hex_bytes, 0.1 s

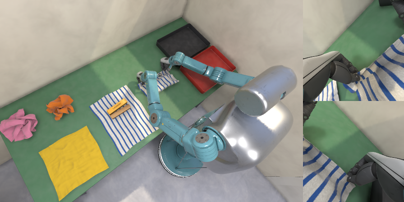R 240 1112 756, 9 99 -10, -62 14 78, 0, tips 15 37 125, 22 48 125, 4 47 126. L 73 1113 624, 8 99 -11, 61 -14 -78, 0, tips 14 -37 125, 22 -49 125, 4 -50 125. Base. Camera 1939, 12 91 39, 99 -13 0

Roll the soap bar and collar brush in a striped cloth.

8038067FF800800800FFF8007C480C7FF84780F7FE83D80C8027F1804800800800FFF8008448178047C18157FF7C7809800800800
